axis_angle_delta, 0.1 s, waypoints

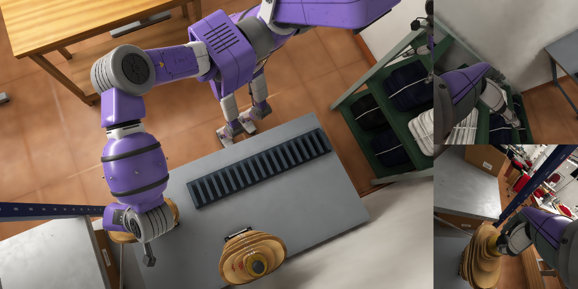R 275 -635 431, 0 0 -100, -62 -79 0, 26, tips 17 25 125, 25 65 126, 6 66 125, -10 43 56. L 367 428 323, 0 0 -100, -100 0 0, 96, tips 15 12 123, 21 -106 124, 4 -106 125, -13 -107 122. Base. Camera 383 -423 1187, -20 13 -97, 55 83 0

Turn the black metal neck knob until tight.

right position: -0.2 0.0 -0.2; rotation: 0.00 0.01 1.00 32.8; gripper: 3.0; thumb: -0.1 -0.2 0.0; index: 0.0 0.4 -0.1; middle: 0.0 0.4 0.0; ring: 0.0 0.0 0.0
left position: -0.1 0.1 0.1; rotation: 0.78 0.01 0.63 0.1
base: 0.0 0.0 0.0
